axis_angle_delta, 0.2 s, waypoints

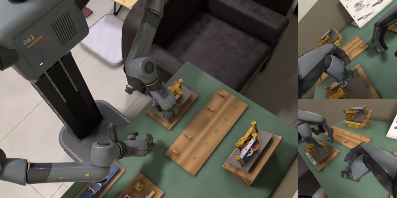R 440 19 63, -39 55 -74, 90 41 -16, 30, tips 17 23 123, 26 70 125, 6 70 125, -15 71 121. L 454 147 95, 4 0 -100, -100 2 -4, 29, tips 20 -23 124, 25 -68 125, 6 -69 125, -13 -40 66. Base. Camera 793 -230 1158, -36 32 -88, 75 66 -7

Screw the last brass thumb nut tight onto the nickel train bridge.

right position: 0.1 0.1 0.0; rotation: -0.08 -0.48 0.87 0.1; gripper: 3.0; thumb: 0.0 0.0 0.0; index: 0.0 0.0 0.0; middle: 0.0 -0.1 0.0; ring: 0.0 0.0 0.0
left position: 0.4 1.3 -0.1; rotation: 0.97 0.21 -0.08 0.2; gripper: 2.7; thumb: -0.4 -0.2 0.0; index: 0.0 0.0 0.0; middle: 0.0 0.0 0.0; ring: 0.0 0.0 -0.1
base: 0.0 0.0 0.0
